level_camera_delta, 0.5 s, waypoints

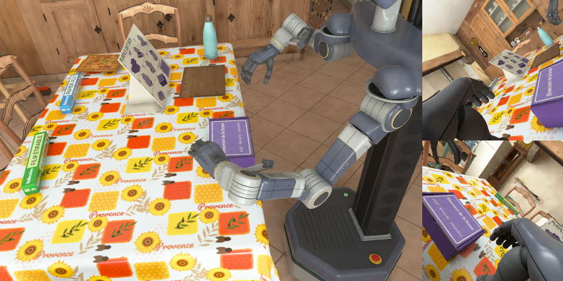R 122 636 1143, -24 96 -11, -88 -27 -40, 64, tips 15 7 125, 21 86 126, 4 86 125, -13 86 122, -27 89 109. L -63 671 740, -30 79 54, 38 62 -69, 71, tips 15 -3 125, 21 -89 125, 4 -90 126, -12 -90 121, -27 -92 108. Base. Camera 1593, -5 62 78, 100 8 0

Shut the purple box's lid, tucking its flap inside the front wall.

done
